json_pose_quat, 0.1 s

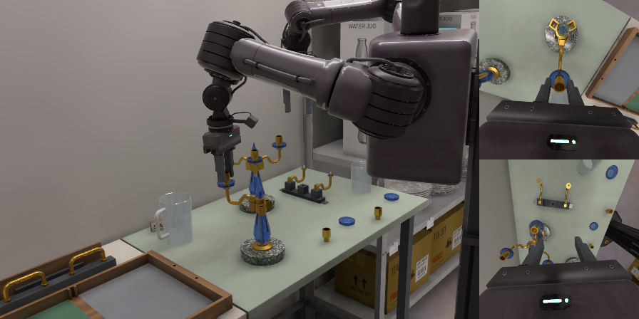R 441 -363 316, -1 0 -100, -99 14 1, 62. L 516 -15 213, -3 -1 -100, 5 100 -1, 31. Base. Camera -75 1038 638, 44 -85 -30, -89 -44 -6
{"right": {"position": [0.441, -0.363, 0.316], "rotation": [0.002, 0.655, -0.755, -0.002], "gripper": 0.062}, "left": {"position": [0.516, -0.015, 0.213], "rotation": [0.014, -0.026, -1.000, 0.004], "gripper": 0.031}, "base": [0.000, 0.000, 0.000]}

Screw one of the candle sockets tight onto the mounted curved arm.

{"left": {"position": [0.517, -0.015, 0.213], "gripper": 0.018}}
